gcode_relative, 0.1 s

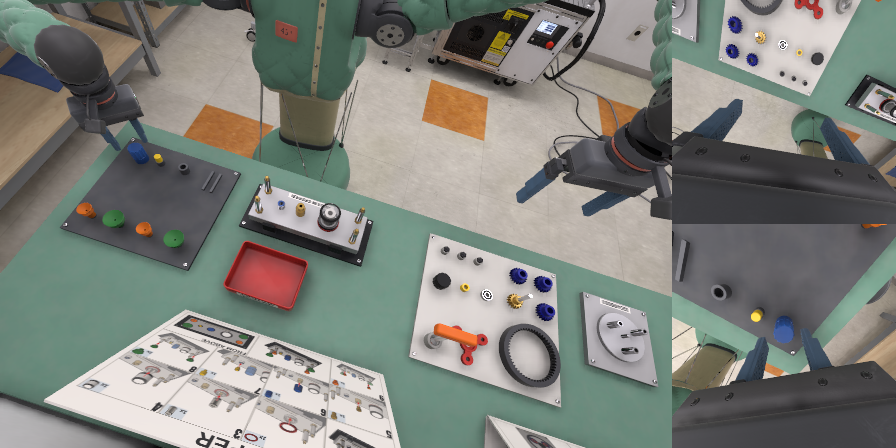R 591 -311 70, 0 1 -100, 60 -80 -1, 46. L 688 531 273, 0 0 -100, 0 -100 0, 110. Base. Camera 1011 140 678, -45 6 -89, -14 98 13

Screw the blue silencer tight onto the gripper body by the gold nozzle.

T1 G91 G1 X-0.5 Y-0.5 Z-2.1 A0.0 B0.1 C0.3 S50.4
